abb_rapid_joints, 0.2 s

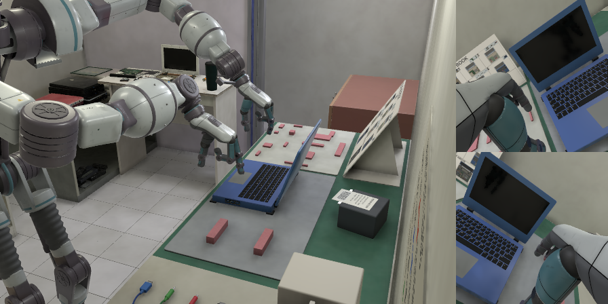R joints 88 -2 -94 93 -142 85 -94, 581 329 154, 0 -1 -100, 98 21 -1, 76, tips 21 -7 153, 21 123 155, 8 54 93. L joints 38 102 -54 109 61 -27 45, 516 653 153, 0 0 -100, -98 -20 0, 41, tips 21 -16 153, 21 -101 155, 9 -54 93. Torso joints 539. Base. Camera 1300 -664 754, -52 75 -41, 82 57 -1
T_ROB_R: MoveAbsJ [88.1,-2.4,-93.8,93.0,-142.2,85.1,-93.7], vmax, fine, tool0;
T_ROB_R: g_MoveTo 75.6;
T_ROB_R: Set_thumb [21.4,-7.4,153.2];
T_ROB_R: Set_index [21.3,123.0,154.7];
T_ROB_R: Set_middle [8.5,54.2,92.9];
T_ROB_L: MoveAbsJ [37.7,101.6,-54.1,108.6,61.3,-26.9,45.3], vmax, fine, tool0;
T_ROB_L: g_MoveTo 41.1;
T_ROB_L: Set_thumb [21.2,-15.9,153.2];
T_ROB_L: Set_index [21.3,-100.8,154.8];
T_ROB_L: Set_middle [8.5,-54.1,92.7];
Set_torso [538.7];
Set_base [0.0,0.0,0.0];

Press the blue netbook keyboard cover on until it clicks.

T_ROB_R: MoveAbsJ [88.1,-2.5,-93.7,93.0,-142.0,85.2,-93.8], vmax, fine, tool0;
T_ROB_R: g_MoveTo 78.0;
T_ROB_R: Set_thumb [21.5,-8.2,153.2];
T_ROB_R: Set_index [21.3,124.7,154.7];
T_ROB_R: Set_middle [8.5,54.2,92.6];
T_ROB_L: MoveAbsJ [37.8,101.5,-53.9,108.8,61.1,-27.6,45.4], vmax, fine, tool0;
T_ROB_L: g_MoveTo 45.0;
T_ROB_L: Set_thumb [21.3,-12.8,153.2];
T_ROB_L: Set_index [21.0,-102.9,154.8];
T_ROB_L: Set_middle [8.5,-54.1,91.9];
Set_base [0.1,0.2,0.0];
